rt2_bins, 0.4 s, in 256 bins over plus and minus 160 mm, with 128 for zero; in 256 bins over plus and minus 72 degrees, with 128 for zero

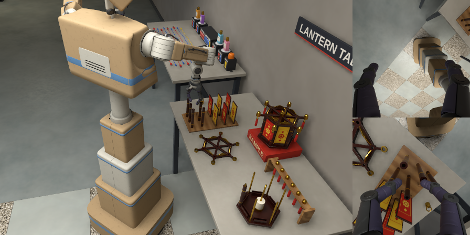R 415 -239 200, 0 0 -100, 14 99 0, 35, tips 0 -26 146, 0 26 146. L 352 281 572, 0 0 -100, 0 -100 0, 126, tips 0 75 146, 0 -74 147. Base. Camera -902 -940 1231, 67 42 -62, 55 -84 2

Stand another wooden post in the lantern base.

0 128 128 128 128 128 128 184 128 128 128 128 128 128 128 129 128 128 128 128 0 128 128 128 128 128 128 162 168 132
